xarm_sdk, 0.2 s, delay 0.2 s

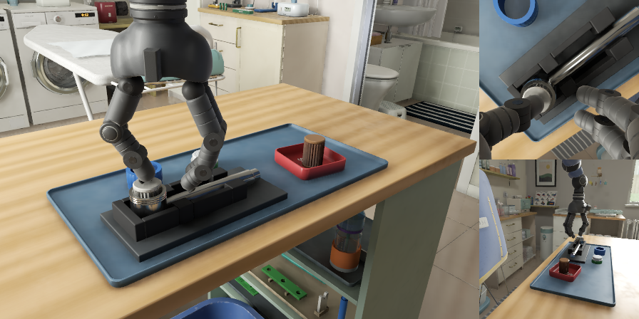R 550 160 94, 0 0 -100, -83 -56 0, 35, tips 0 -29 175, 15 29 178, -15 29 178. Camera 208 477 321, 54 -73 -42, -80 -60 2
arm.set_servo_cartesian([550.1, 160.3, 93.6, 179.9, -0.1, -55.9])
arm.set_gripper_position(195)
arm.move_thumb(0.0, -28.7, 175.3)
arm.move_index(15.2, 28.9, 178.1)
arm.move_middle(-15.2, 28.6, 178.1)

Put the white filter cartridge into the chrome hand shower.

arm.set_servo_cartesian([549.5, 159.7, 94.1, 178.5, 0.0, -55.7])
arm.set_gripper_position(217)
arm.move_thumb(0.0, -32.7, 178.3)
arm.move_index(15.2, 29.1, 178.0)
arm.move_middle(-15.2, 28.8, 178.0)
